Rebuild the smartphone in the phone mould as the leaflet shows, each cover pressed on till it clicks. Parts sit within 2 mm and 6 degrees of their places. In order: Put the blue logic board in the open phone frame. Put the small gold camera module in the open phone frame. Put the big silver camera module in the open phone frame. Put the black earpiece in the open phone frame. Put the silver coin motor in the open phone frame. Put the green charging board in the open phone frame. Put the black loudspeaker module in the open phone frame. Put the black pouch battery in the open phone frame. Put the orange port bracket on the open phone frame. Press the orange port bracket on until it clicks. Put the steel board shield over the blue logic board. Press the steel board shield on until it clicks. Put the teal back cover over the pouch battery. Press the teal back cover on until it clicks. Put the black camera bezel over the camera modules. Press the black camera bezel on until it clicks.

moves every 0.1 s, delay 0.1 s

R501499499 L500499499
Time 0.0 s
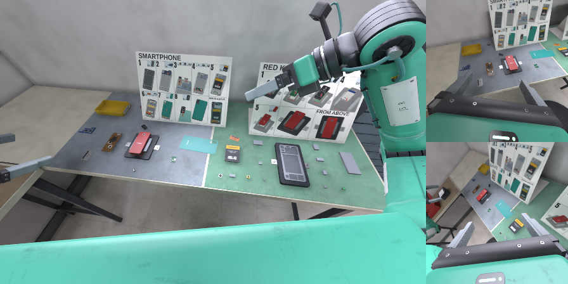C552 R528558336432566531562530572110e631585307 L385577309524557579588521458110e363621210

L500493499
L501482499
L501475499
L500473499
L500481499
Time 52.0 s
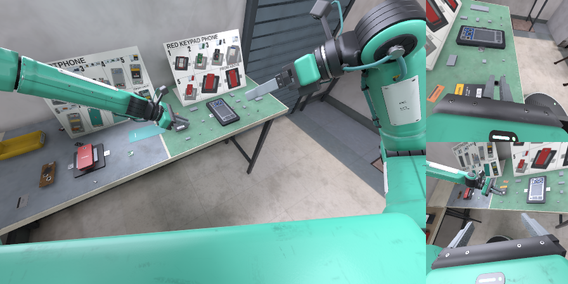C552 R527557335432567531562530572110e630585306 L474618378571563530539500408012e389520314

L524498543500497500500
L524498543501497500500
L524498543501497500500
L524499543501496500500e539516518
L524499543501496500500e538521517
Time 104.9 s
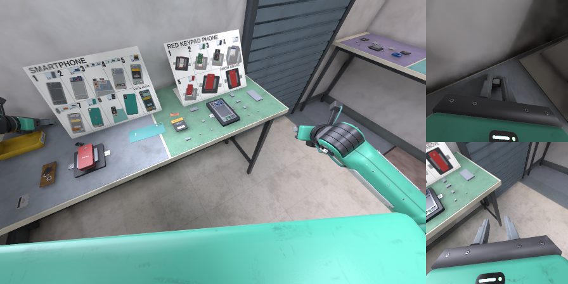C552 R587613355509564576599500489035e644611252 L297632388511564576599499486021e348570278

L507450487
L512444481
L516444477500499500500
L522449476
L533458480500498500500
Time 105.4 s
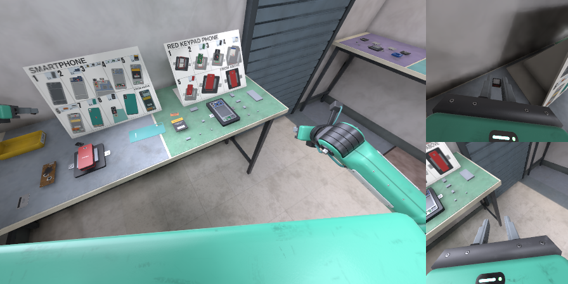C552 R587613355509564576599500489035e644611252 L302608381510563577599500487020e340554259

L544468486499497500500
L553481494500496500500
L558493500500496500500
L560502504500495500500
L560505506500495499500
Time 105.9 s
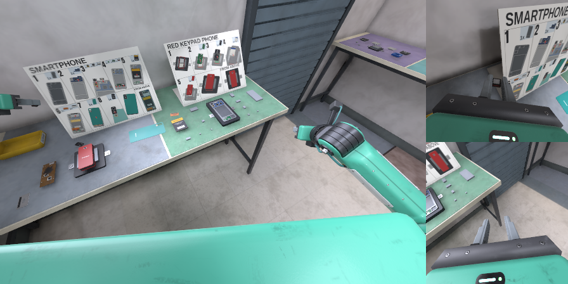C552 R587613356509564576599500489035e644611252 L326594376505564577600500493020e336552243

L560505506500495499500
L560505505500494500500e503491518
L560506505500494500500
L560505506500495499500
L559507506500494499500
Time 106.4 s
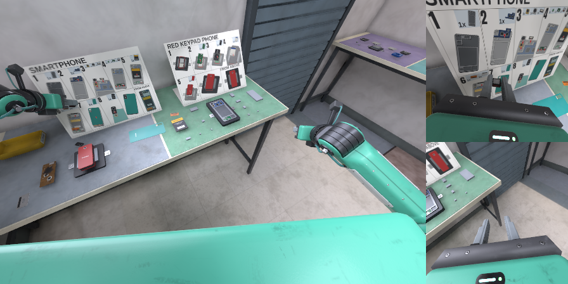C552 R587613356509564576599500489035e644611252 L358597380497564577600500504020e337549249

L559507506500494500500e510491539
L560507506500494500500e514490545
L559505506500494500500e516492546
L559506505500495500500e520494548
L559506506500495500500e525494551
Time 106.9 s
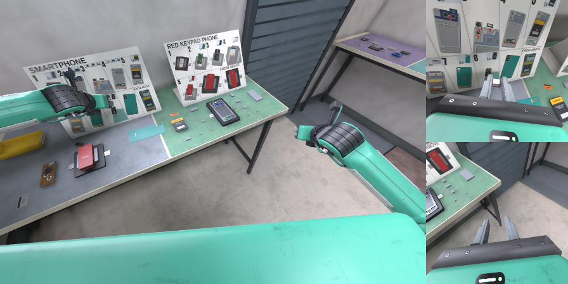C552 R587613356509564576599500489035e644611252 L390602384488564576599500515020e343545270

L559507506500494500500e529498553
L559506506500494500500e535498554
L558506505500494500500e540499553
L558506505500494500500e543501550
L559506506500495499500e548503548
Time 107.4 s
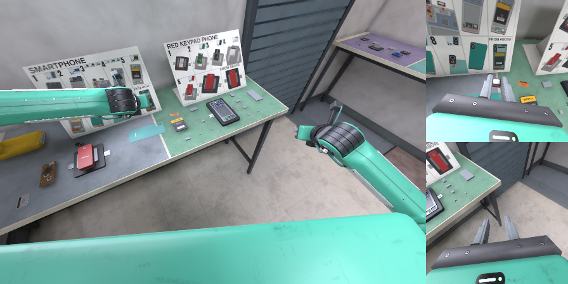C552 R587613355509564576599500489035e643611252 L423605387480564574597500526020e360543298

L559507505500495500500e552503545
L558505506500494500500e554506541
L558506506500494500500e557509537
L558506505500495500500e558509532
L558506505500495500500e561511528
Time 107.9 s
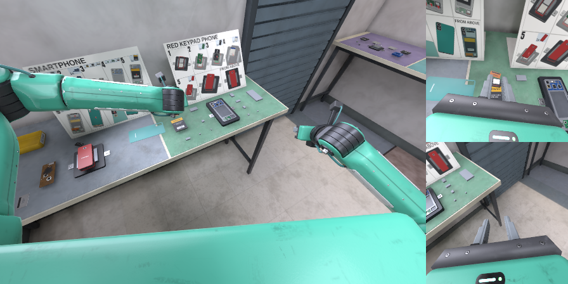C552 R587613355509564576599500489035e643611252 L458610392472564571593500537020e395547324

L558505506501494500500e561512523
L558506505501494499500e562511518
L558506505500495499500
L558505506500495500500
L558506505501495500500
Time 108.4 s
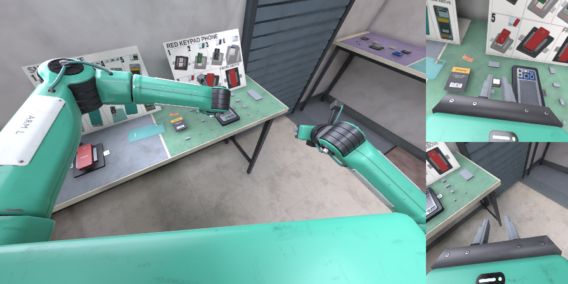C552 R587613355509564576599500489035e643611252 L487613395465565568589500546020e422551332

L558507505501495500500
L554512505500495500500
L548517504500495499500
L532520503501496499500
L515520501
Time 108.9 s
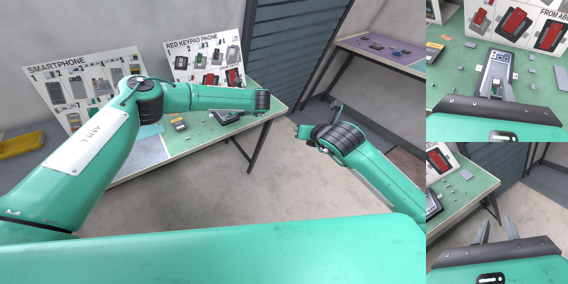C552 R586613355509564576599500489035e643611252 L519621398457565563583500556020e461563329

L503513500
hold
L499499499500500500500
L499499499
hold
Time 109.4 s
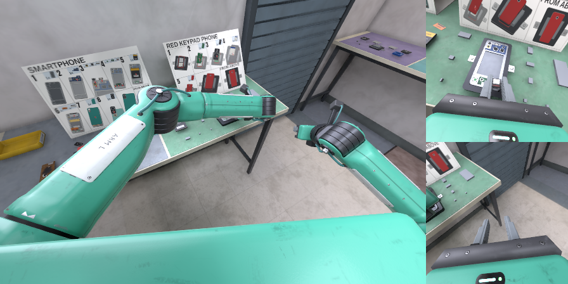C552 R586613355509564576599500489035e643611252 L522625398456564563582500557020e464565328

hold
hold
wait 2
L498499499
L497499499
hold
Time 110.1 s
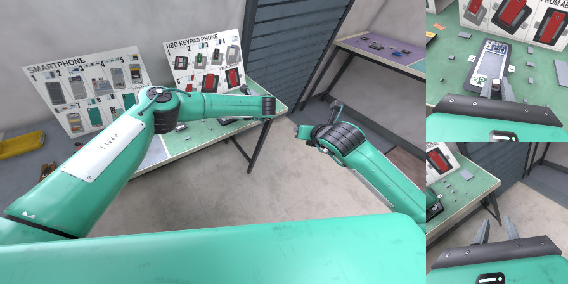C552 R586613355509564576599500489035e643611252 L521625398456564563582500557020e463565328

hold
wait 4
L499502498500505499500
L499506498500510499500
L498506499500508499500
L499505499500504499500
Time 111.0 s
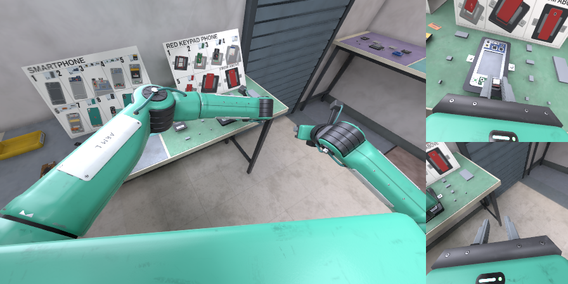C552 R586613355509564576599500489035e643611252 L521627398463565566587499549020e459565330

hold
hold
hold
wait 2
L499499499500500500507
hold
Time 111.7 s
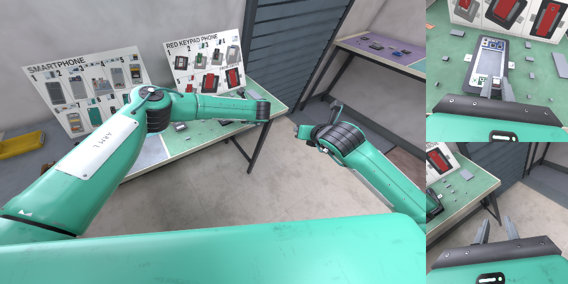C552 R586613355509564576599500489035e643611252 L521628398464565567588499548020e458565330

hold
hold
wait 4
L498487500500504500540
L495477503498509499540
L489478508494512498540
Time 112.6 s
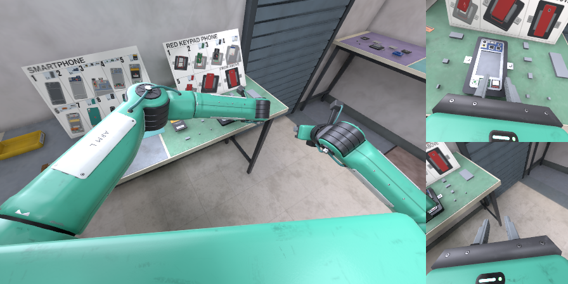C552 R586613355509564576599500489035e643611252 L521625399467565568590499544046e457564330

L484485512491514497539
L481491514489515496500
L480495514488514496500
L480498514488514497500
L479499513488514498500
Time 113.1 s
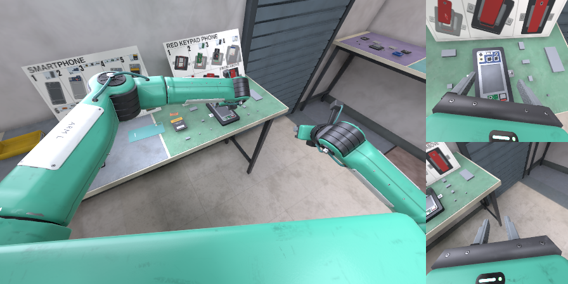C552 R587613355509564576599500489035e643611252 L512619406489579560598499519096e439558333

L477499512488515499500
L474499510489515499500
L472499506492516500500
L470500502495517501500
L470499497498518500500e465500494
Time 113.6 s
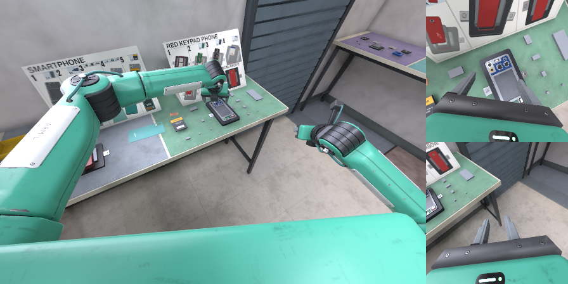C552 R587613355509564576599500489035e643611252 L499619411505589545599499490096e424559332

L469498493501519499500e460499492
L470498488505518498500
L472498484507517497500
L473498481508516496500
L474497480509515495500
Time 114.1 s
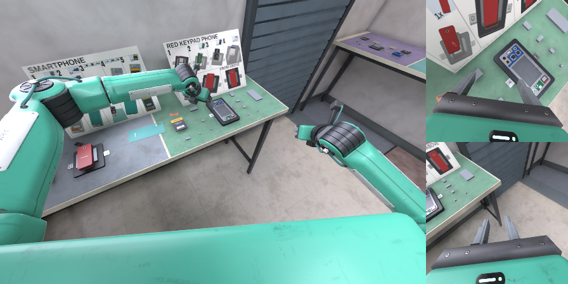C552 R587613355509564576599500489035e643611252 L483619406523585547590499457096e401559326

L475497480509515494500
L475497480509515494500
L475497479508515493500
L475497479508516492500
L475499479507516492500
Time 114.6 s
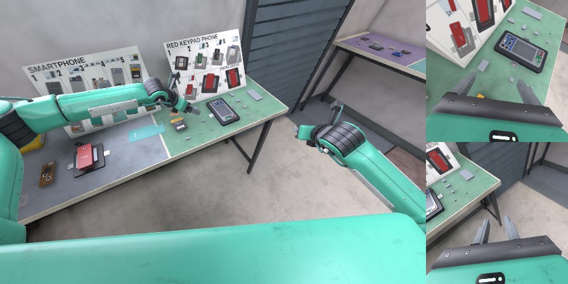C552 R587613355509564576599500489035e643611252 L470618396546573551574500433096e376563313

L476502479506516492500
L479505481506516492500
L482509483505515493500
L488515488504512495500
L495517494502509497500
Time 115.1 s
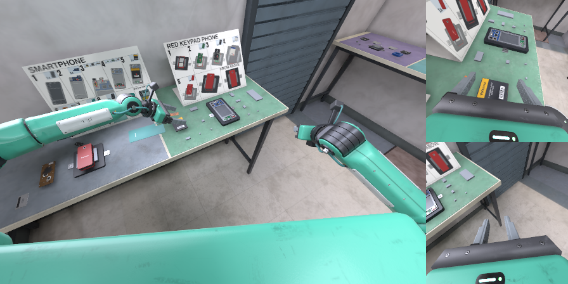C552 R587613355509564576599500489035e644611252 L458621386568560542553500415096e360571297

L499511497
L501503498
hold
hold
hold
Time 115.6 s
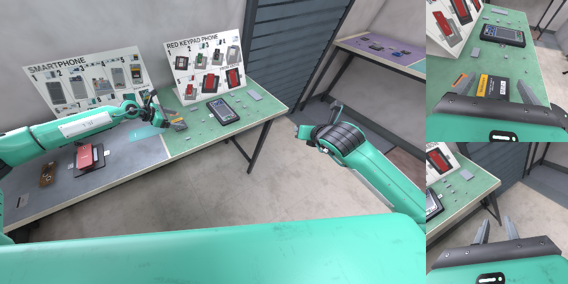C552 R587613355509564576599500489035e644611252 L458625385571559538547500412096e360577295

hold
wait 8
L499506500
L499513501500499501500
L499513501
L499508500e503502502
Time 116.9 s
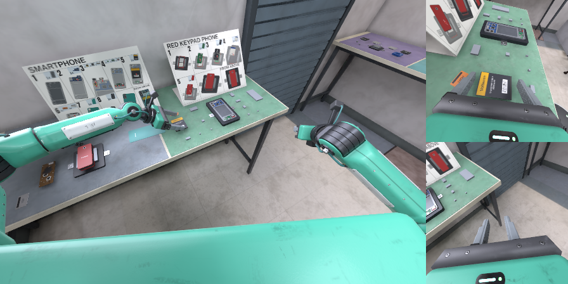C552 R587613355509564576599500489035e644611252 L458629385571559539548500412096e361578295

L499504499e502499502
hold
hold
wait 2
L500499499500500500497
hold
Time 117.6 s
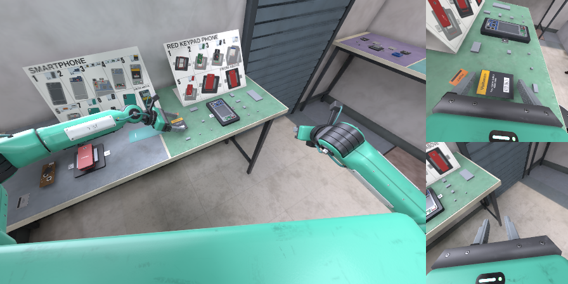C552 R587613355509564576599500489035e643611252 L457631386570560539548500412096e361578295

L500499499500500500497
hold
L500499499500500500497
hold
L500499499500500499497
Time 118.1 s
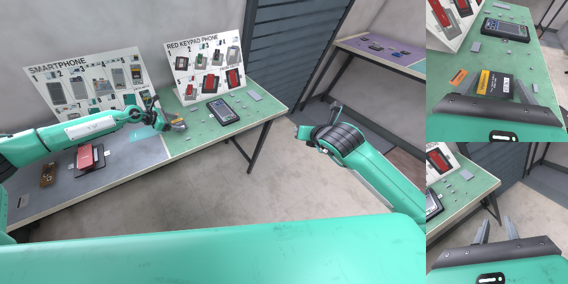C552 R587613355509564576599500489035e643611252 L457632386570560539548500412087e361578295

hold
L499499499501500500497
hold
L500499499500500500497
hold
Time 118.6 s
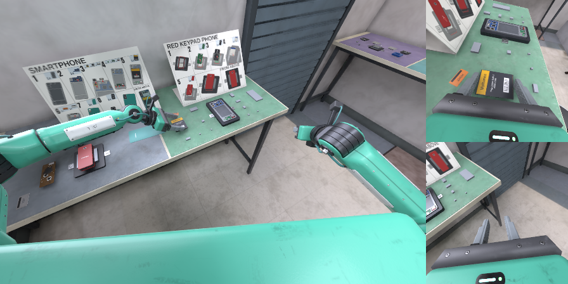C552 R587613355509564576599500489035e643611252 L457631386571559539548500412082e361579295

hold
hold
L502484500
L507471502
L521468508
L537476513
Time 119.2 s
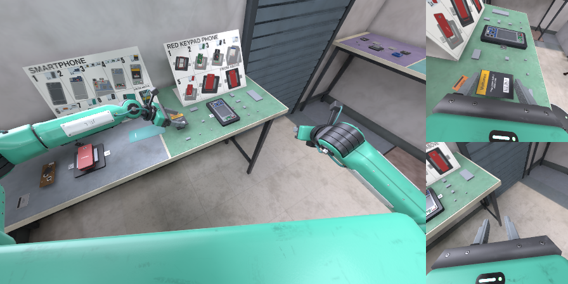C552 R587613355509564576599500489035e644611252 L460624387571559539548500412082e361576296

L548485518500500501500
L550493520
L551497519
L550498519e543499531
L550498519501500500500e545498529
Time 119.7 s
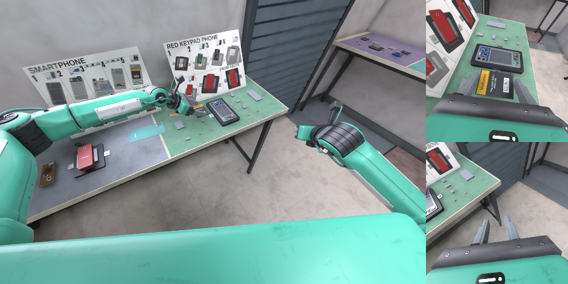C552 R587613355509564576599500489035e643611252 L486619397570560538548500412081e378572313

L550500519e547500526
L547506518
L541511516
L526517509
L510518503
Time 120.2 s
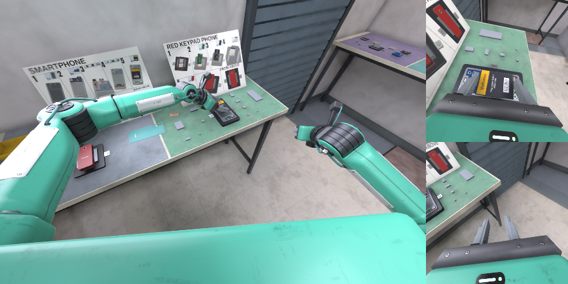C552 R587614355509564576599500489035e643611251 L511622407571560538548500412082e402574325

L500512500
hold
L499499499
hold
hold
hold
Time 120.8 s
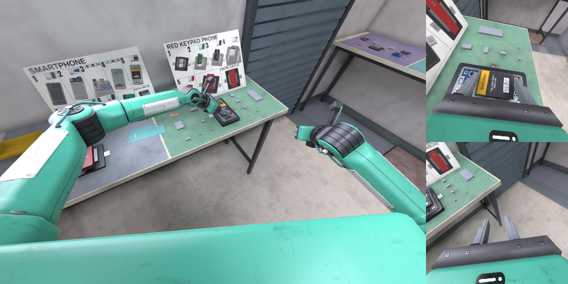C552 R587613355509564576599500489035e643611251 L512627408570559539548500412082e406577326

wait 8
L498501499
L497504500500500499500
L498505500
L499503500
L499501499
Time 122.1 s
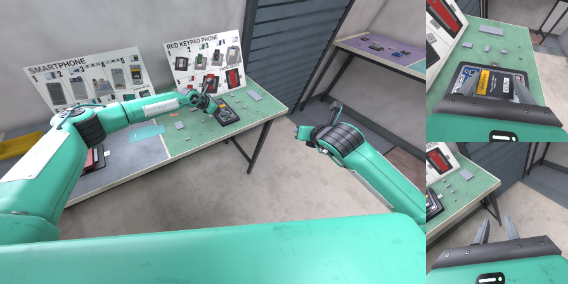C552 R587613355509564576599500489035e643611251 L512629408571559539548500412082e406579325

L499500498
hold
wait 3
L500498499
hold
L500499498
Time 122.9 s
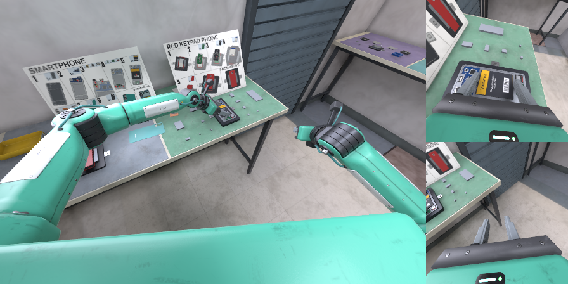C552 R587614355509564576599500489035e643611251 L512629408571559539548500412082e406579325

L499499498
hold
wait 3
L499499499500500500507
hold
hold
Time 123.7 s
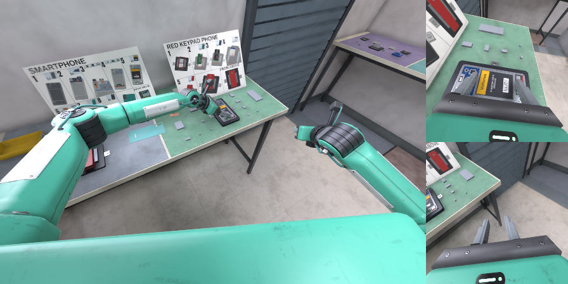C552 R587613355509564576599500489035e643611251 L512630408571559539548500412089e406579325

hold
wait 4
L500488499
L499477499
L499472499
L499475498
